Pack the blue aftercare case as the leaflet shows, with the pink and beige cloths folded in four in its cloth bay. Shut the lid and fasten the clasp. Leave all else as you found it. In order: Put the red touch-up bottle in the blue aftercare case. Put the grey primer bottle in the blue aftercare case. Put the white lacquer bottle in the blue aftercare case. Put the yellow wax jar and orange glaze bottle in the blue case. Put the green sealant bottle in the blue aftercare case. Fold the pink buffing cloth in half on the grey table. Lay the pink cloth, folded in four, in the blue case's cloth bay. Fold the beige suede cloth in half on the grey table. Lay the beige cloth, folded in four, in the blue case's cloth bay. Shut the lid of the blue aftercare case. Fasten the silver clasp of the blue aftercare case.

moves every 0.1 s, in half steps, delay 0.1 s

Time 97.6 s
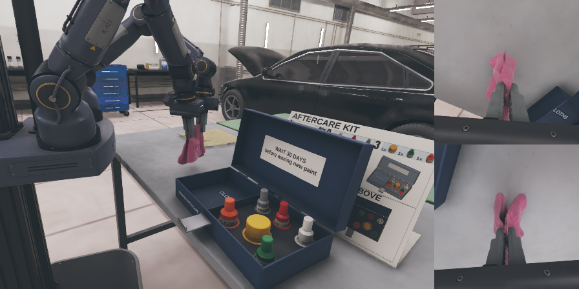C518 R488560462511598515406505534004e458451398 L494560480499598483594495467007e433462520

R564468426497446488500 L529466434499448489500
R567476423498446486500e484512431 L531474425498448486500
R566482420500448484500 L532482421500448484500
R566488420501450483500 L535490418501450483500
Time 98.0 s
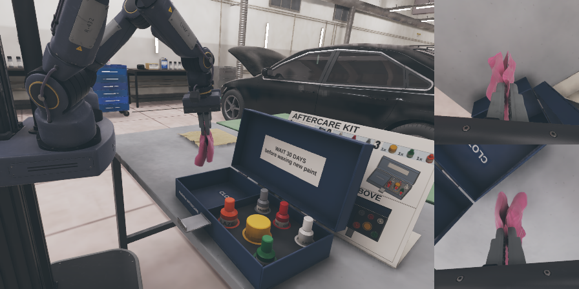C518 R502554445514597519401515495004e454453383 L501554464516598485599485506005e431459505

R567494423502450481500 L536494419502452481490
R568498421502454481500 L538498417504456482500
R568500418504460482500 L541500413504460482500
R561506426503468487500 L541506420504468485500
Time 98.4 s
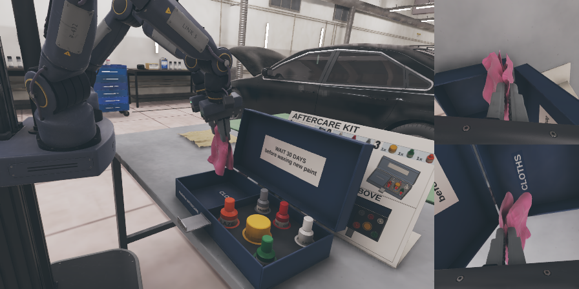C518 R517554427518595527411527464004e452458371 L510554445531595495589472537005e430463483

R559512432503474490500 L540510427504476488500
R549524452502482491500 L537524450503484492500
R537534473502488494500 L532536472501490496500
R527544496501494496500 L525544494500494497500
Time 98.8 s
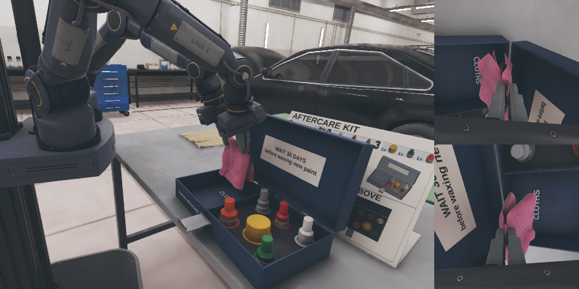C518 R529559416519593532419533452004e456468364 L519559433537593502582466547005e434476469

R518550507 L518550507
R505548504 L505550507
R491546498e513530490 L492546501
R477544490500500497500 L476544491501500498500
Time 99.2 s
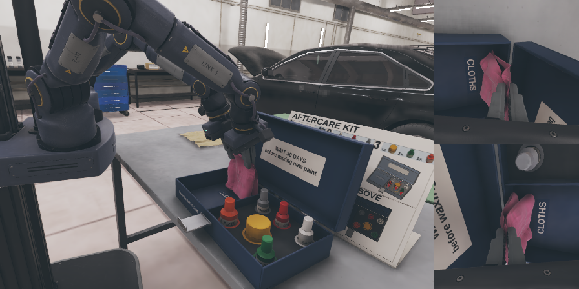C518 R530570417520593532419534452004e461475363 L521570433537593502581466548005e437483468

R468540482501500496500 L465540483501500496500
R461536479504500495500 L461536479502500494500
R456536475504500495500 L456536478504498495500
R456532475502500494500 L456532478505498494500
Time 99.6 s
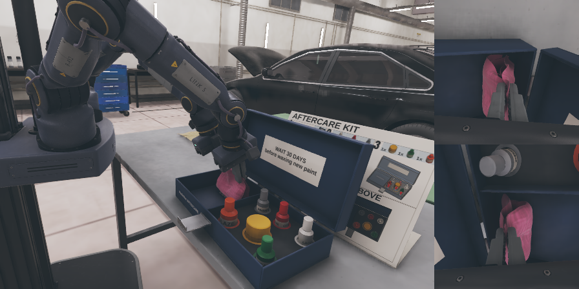C518 R523579412523591534420537453004e457477358 L513579429540591504580463547005e432483461

R457530476502498494500 L457532476503500492500
R459530478503498492500 L459530478502500494500
R461530479503500492500 L461530479502500494500
R465528483502500494500 L465528483504500495500
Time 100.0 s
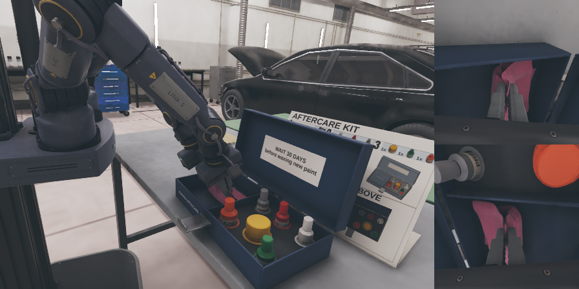C518 R514586407527589536422543453004e453479353 L504587423545589506578458546005e426485452

R468526485502500497500 L468526485504498495500
R476518489502500497500 L476518489
R483510492 L483510492501500496500
L491504498
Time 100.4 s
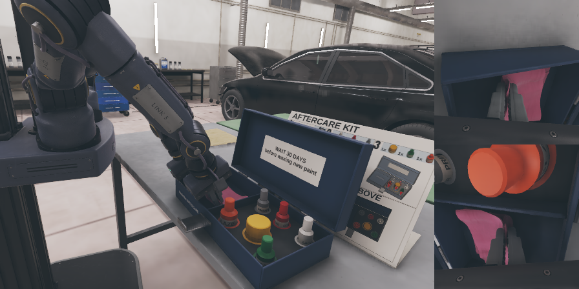C518 R509590404529588538423545454004e450481350 L499591421547588508577455546005e422487447

R496500499
hold
L497498500
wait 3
L498498503
hold
hold
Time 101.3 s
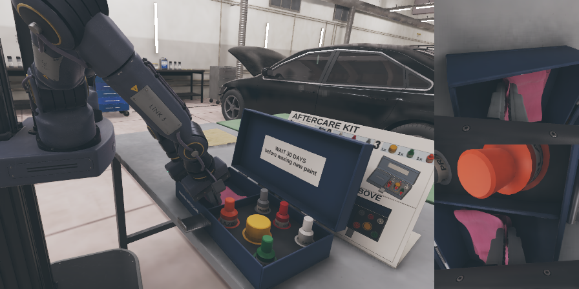C518 R509591404529588537423545454004e450481350 L499591421547588508576455546005e421487446

R499500502500500500514 L496498502500500500513
hold
hold
R497496500 L496496502
R494490498 L493490499
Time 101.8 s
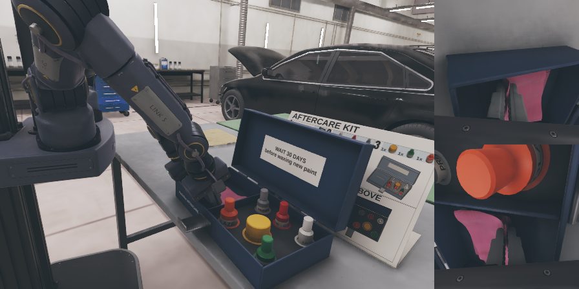C518 R509591404529588538423545454011e450481350 L499591421547588508577455546015e421487446

R489484494 L487482497
R483472486 L478472495
R478462480 L471462492
R475448480 L467446489
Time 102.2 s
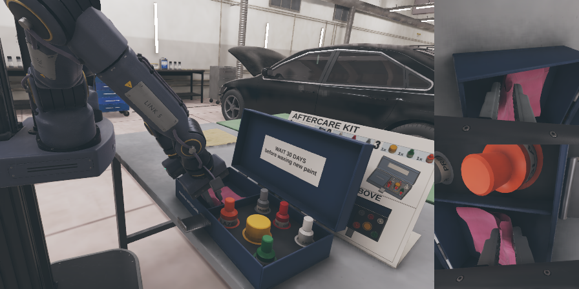C518 R507586401529588537423545454018e444477348 L496587420547588508576455546018e417482446

R477434481501500498540 L471434492500500500540
R483416489500500500540 L481418495502500501540
R491406495500500500540 L488408498502500501540e475448521
R494422501500500500540 L493420499500500500540
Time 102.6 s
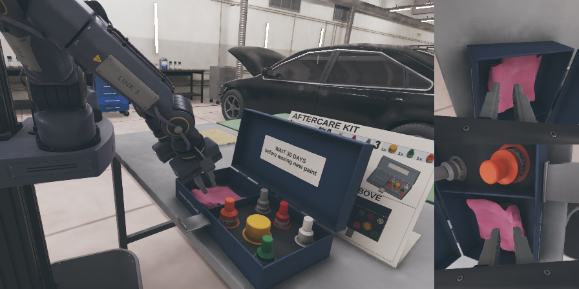C518 R503571398529588537423545454027e431467349 L491571418547588508577455545027e411470449

R497444500 L496442499
R499472502 L499472502
hold
R499498502
